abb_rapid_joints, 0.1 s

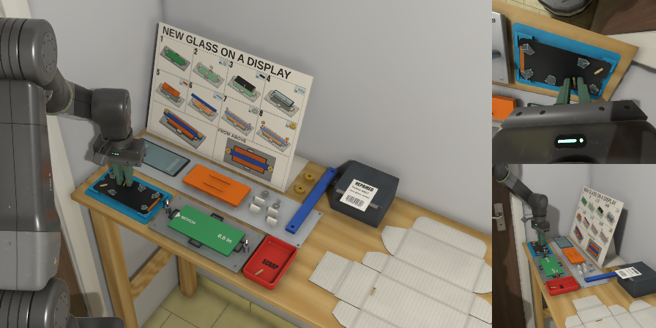R joints 3 40 94 0 47 9, 519 -90 21, 0 0 -100, 21 98 0, 13. Torso joints 441. Camera -493 -339 1051, 72 -3 -69, -2 -100 2
MoveAbsJ [3.1,39.8,93.8,0.2,46.5,8.9], vmax, fine, tool0;
g_MoveTo 13.3;
Set_torso [440.8];

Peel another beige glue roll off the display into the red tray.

MoveAbsJ [2.9,39.7,94.2,-0.1,45.8,9.2], vmax, fine, tool0;
g_MoveTo 0.3;
